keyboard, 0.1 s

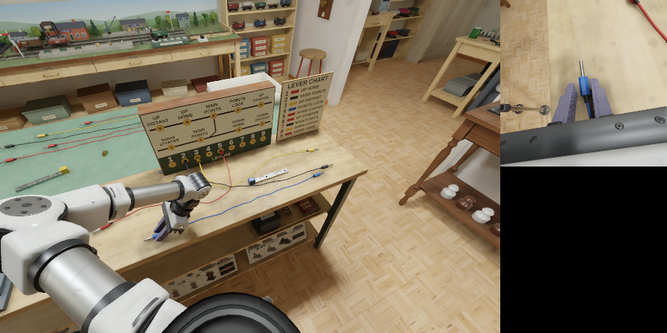R -297 647 335, -63 71 -31, -44 0 90, 23. Base. Head -12 45. Camera 663, 0 71 71, 100 0 0

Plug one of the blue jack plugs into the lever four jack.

> r1 w1 x23
